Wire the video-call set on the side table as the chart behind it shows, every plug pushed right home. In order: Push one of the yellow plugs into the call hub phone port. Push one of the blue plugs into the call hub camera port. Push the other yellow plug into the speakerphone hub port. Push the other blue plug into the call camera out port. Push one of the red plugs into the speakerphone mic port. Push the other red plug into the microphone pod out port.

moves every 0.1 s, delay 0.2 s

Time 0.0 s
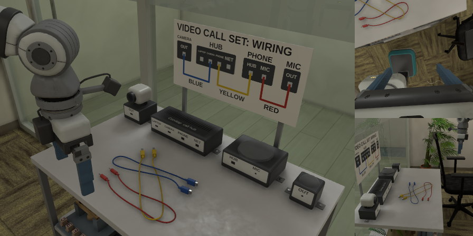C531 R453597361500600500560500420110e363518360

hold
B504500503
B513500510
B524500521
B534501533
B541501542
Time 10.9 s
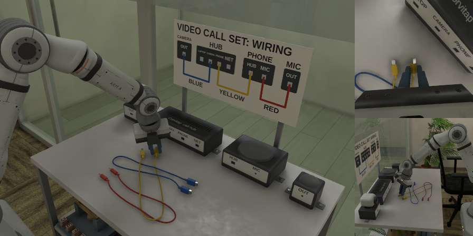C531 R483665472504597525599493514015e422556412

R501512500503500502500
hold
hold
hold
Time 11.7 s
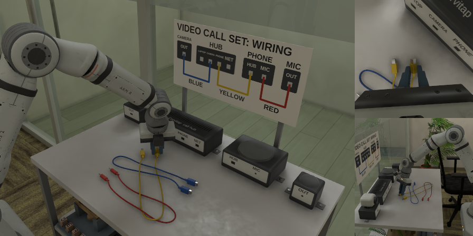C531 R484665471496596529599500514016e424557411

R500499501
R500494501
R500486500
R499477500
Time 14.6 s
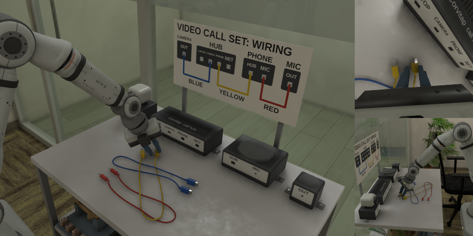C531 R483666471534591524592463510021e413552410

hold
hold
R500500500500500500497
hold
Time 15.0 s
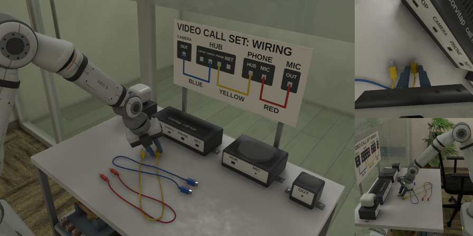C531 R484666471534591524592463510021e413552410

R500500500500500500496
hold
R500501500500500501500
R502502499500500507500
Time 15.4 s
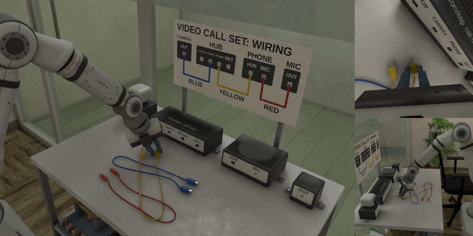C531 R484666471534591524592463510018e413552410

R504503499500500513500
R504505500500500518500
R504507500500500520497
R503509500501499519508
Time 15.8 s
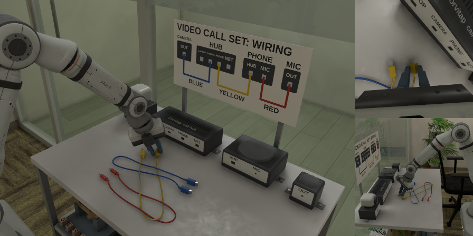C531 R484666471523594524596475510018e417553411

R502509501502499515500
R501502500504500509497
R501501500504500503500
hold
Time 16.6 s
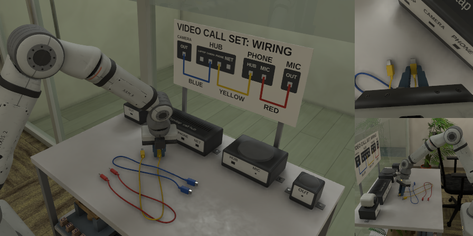C531 R485668471497596529599500510015e426558412

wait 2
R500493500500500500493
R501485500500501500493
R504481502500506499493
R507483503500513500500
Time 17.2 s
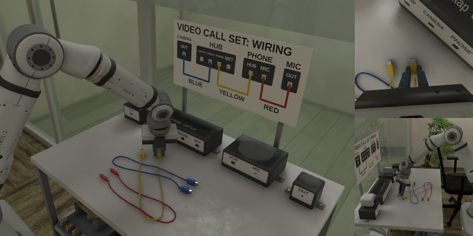C531 R486665471497596529600500510014e425557411

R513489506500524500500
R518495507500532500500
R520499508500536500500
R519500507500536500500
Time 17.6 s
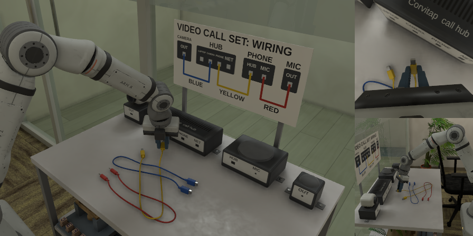C531 R491660474506596528597500477015e423556411

R516500506500530500500
R512500504501522500500
R506500501501512500500
R502499500500505499500
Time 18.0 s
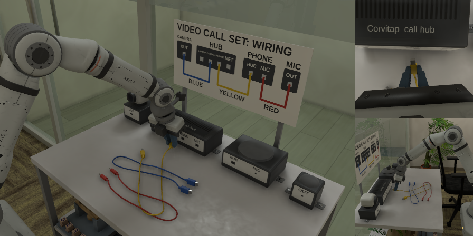C531 R498660476518596523578501438014e424558414

hold
hold
hold
R504502504
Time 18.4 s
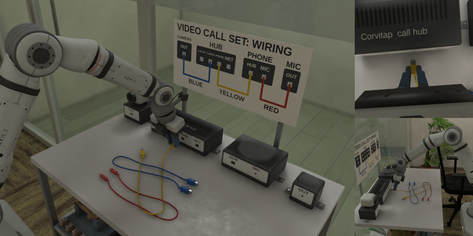C531 R498660476519596522575500434014e424558414

R508504508500499501500
R509504509
R508502508500500500500
R506500507
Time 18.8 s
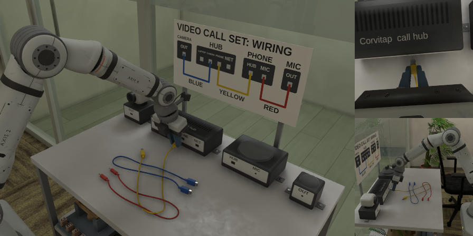C531 R501661479518596522576501435014e427560416

R505500506
R506500507
R508499508
R508499509
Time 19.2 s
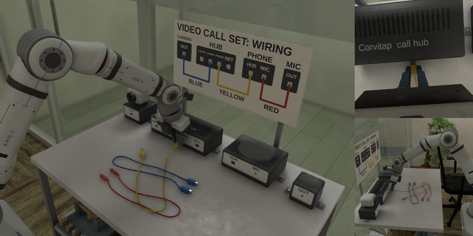C531 R502662480517596521576501435014e428562418

hold
R507499508502500498500
hold
hold
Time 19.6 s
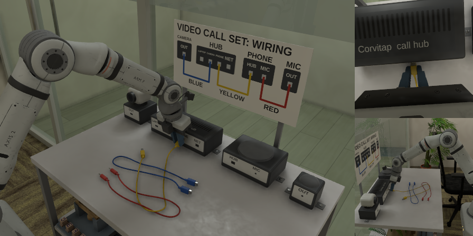C531 R503662480517597520576500435014e429562419

R503499504
R500499500
R496499497
R493498494
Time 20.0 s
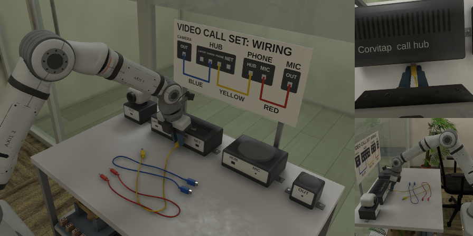C531 R503662481518596521576500435014e428562418

R491497493501500499500
R491498494
R494499497
hold
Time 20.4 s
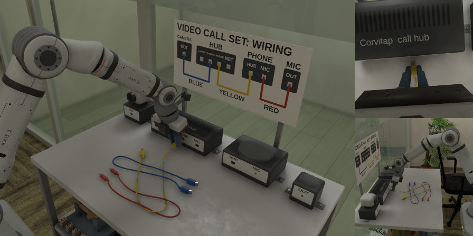C531 R500661478519596522576500435014e426560416

hold
hold
R504500502
R509500504
R509500505
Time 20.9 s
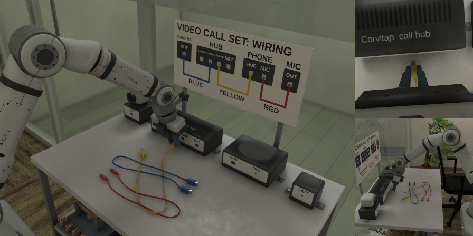C531 R499661478519596522576500435014e426559416

R506500505
R505499505
R504500504
R505499506
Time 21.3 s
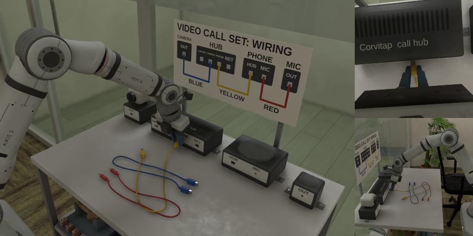C531 R502661480518596522576500435014e428561418

R506498506
hold
R505498505501500499500
hold
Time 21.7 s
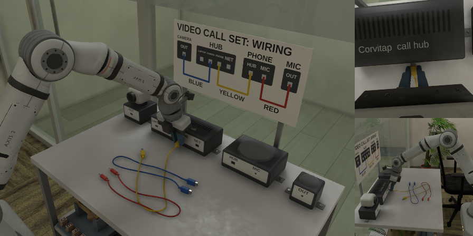C531 R503662481517596520576500435014e429562419

hold
R502498502
R499499499
R495499496
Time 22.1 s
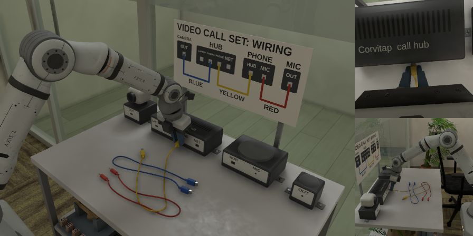C531 R503662481517597520576500435014e429562419

R492498493
R491498493501500499500
R492499494
hold
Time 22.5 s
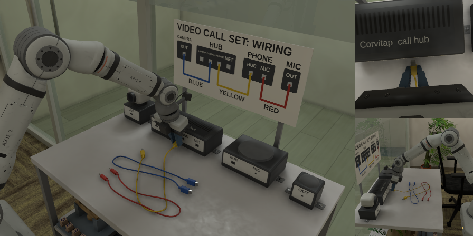C531 R500661479519596522576500435014e426559416

R498499499
hold
hold
R504501503
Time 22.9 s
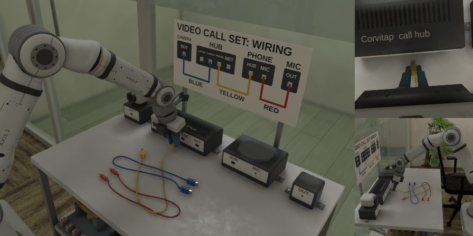C531 R499661478519596522576500435014e425559415

R509502505
R510502507
R509501506
R506500506
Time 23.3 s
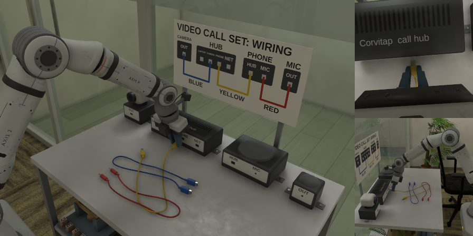C531 R502662480519596522576500435014e427560417

R505500505
R507499507
R509500509
R508500509501501499500
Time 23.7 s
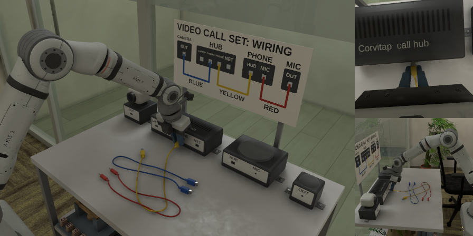C531 R503662480518596521576500435014e429562418

R507500507501501499500
hold
hold
R504499503
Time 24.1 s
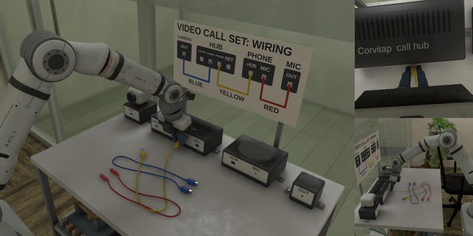C531 R503662481516597520576501435014e429563419

R501499500
R497499497
R494498494
R492497493501500499500
R492497495
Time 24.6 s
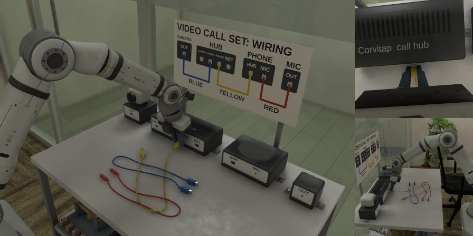C531 R502662480518596521576500434014e428561418

R495498498
hold
hold
hold
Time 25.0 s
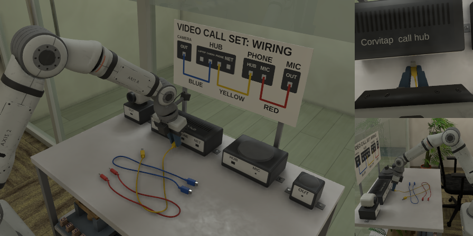C531 R500661479519596522576500434014e426559416

R504500502
R508501504
R508501505
R506499505500500499500
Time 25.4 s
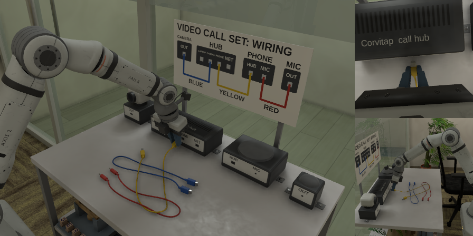C531 R501661479518596522576500435014e427560417

R505499505
R505500505
R506499507
R508499508
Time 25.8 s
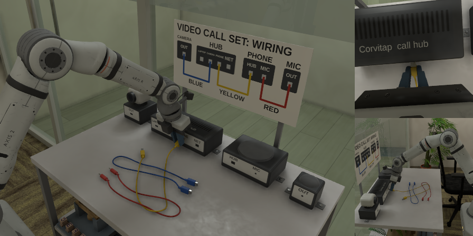C531 R503661481518596521576500435014e428562418

R505497505502500498500
R504497504501500499500
hold
hold
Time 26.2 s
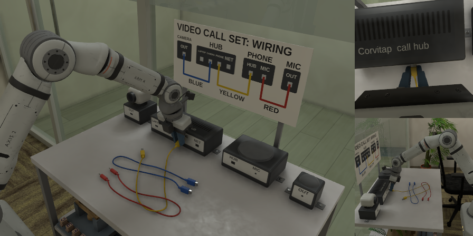C531 R503662481517597520576500434014e429562419

R501498501
R498499498
R495498495
R492498493501500499500
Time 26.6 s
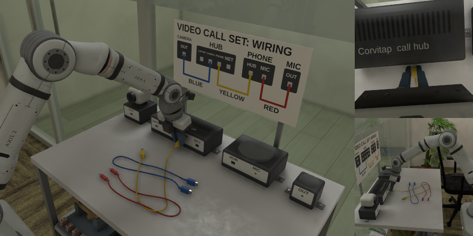C531 R503662481518596520575500434014e429562419

R491498493501500499500
R492499495501500499500
R495498497
hold
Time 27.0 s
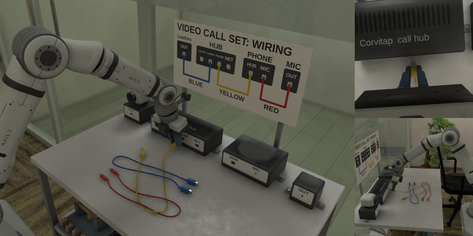C531 R500661478519596522576500434014e425559416

hold
R498504497
R495507494
R494509493
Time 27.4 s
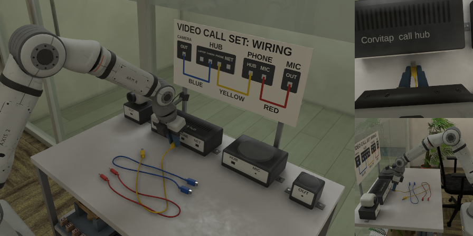C531 R499661478519596522576500435014e425559416

R495509495
R497509497
R499507499
R500504500
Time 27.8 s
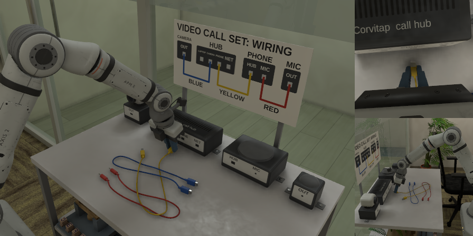C531 R497666475519596522576500434014e425558415

hold
hold
R500503500500500500510
hold
hold
